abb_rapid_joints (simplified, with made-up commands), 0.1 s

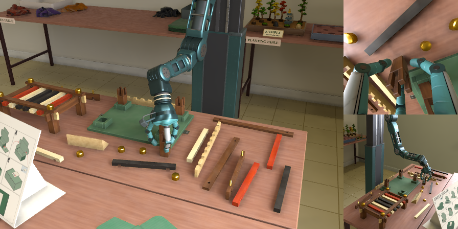R joints 8 17 76 29 -65 130, 528 -13 794, 0 0 -100, -81 -59 0, 50, tips 0 -33 152, 29 17 153, -29 17 153. Torso joints 730. Base. Camera 1479 405 1466, -82 -33 -47, -38 93 0
MoveAbsJ [7.9,16.7,76.1,29.4,-64.9,130.0], v10, fine, tool0;
g_MoveTo 49.7;
Set_thumb [0.0,-32.9,152.5];
Set_index [28.7,16.6,152.7];
Set_middle [-28.8,16.6,152.7];
Set_torso [729.7];
Set_base [0.0,0.0,0.0];

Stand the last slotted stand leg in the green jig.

MoveAbsJ [7.9,16.6,76.2,29.3,-64.9,130.0], v10, fine, tool0;
g_MoveTo 31.1;
Set_thumb [0.0,-22.7,152.5];
Set_index [19.0,11.5,152.6];
Set_middle [-19.1,11.0,152.7];
Set_base [-0.1,0.0,0.0];
